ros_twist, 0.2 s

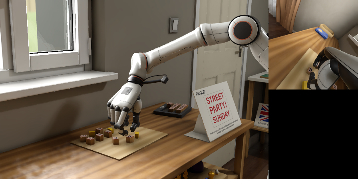R 692 118 789, -1 -1 -100, 13 99 -1, 12, tips 24 43 155, 24 90 157, 9 62 105, -14 57 94, -30 55 85. Base. Camera 179 1162 1218, 42 -88 -21, -90 -43 1

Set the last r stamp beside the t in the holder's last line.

twist: {linear: {x: -0.002, y: -0.005, z: -0.001}, angular: {x: 0.00, y: 0.00, z: 0.00}}
gripper: {position: 0.012}
thumb: {thumb_x: 0.000, thumb_y: 0.000, thumb_z: 0.000}
index: {index_x: 0.000, index_y: 0.000, index_z: 0.000}
middle: {middle_x: 0.000, middle_y: 0.000, middle_z: 0.000}
ring: {ring_x: 0.000, ring_y: 0.000, ring_z: 0.000}
little: {little_x: 0.000, little_y: 0.000, little_z: 0.000}
cmd_vel: {linear: {x: 0.000, y: 0.000}, angular: {z: 0.00}}
